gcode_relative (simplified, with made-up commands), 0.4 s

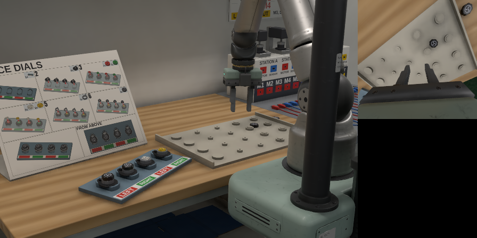R 471 -162 89, 0 2 -100, -50 -87 -1, 39. Base. Camera -608 863 507, 77 -56 -29, -59 -81 0

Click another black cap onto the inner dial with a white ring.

G91 G1 X13.4 Y-66.5 Z-19.9 A-0.9 B0.0 C-4.3 S39.2
